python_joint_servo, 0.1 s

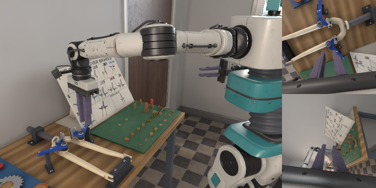R joints 32 44 -60 111 140 -28 -2, 390 51 198, 11 99 0, 0 0 -100, 22. L joints 76 115 -89 84 97 -79 85, 179 704 126, 0 1 -100, 90 44 0, 24. Torso joints 385. Base. Camera -550 754 513, 87 -32 -37, -34 -94 1
right.servo_j([0.550, 0.775, -1.044, 1.942, 2.452, -0.480, -0.037])
right.gripper.move(0.022)
left.servo_j([1.324, 2.015, -1.548, 1.472, 1.689, -1.380, 1.476])
left.gripper.move(0.024)
torso.move(0.385)
base.move(0.000, 0.000, 0.000)

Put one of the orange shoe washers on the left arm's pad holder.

right.servo_j([0.554, 0.777, -1.046, 1.945, 2.451, -0.477, -0.032])
left.servo_j([1.325, 2.116, -1.585, 1.732, 1.663, -1.331, 1.246])
torso.move(0.384)
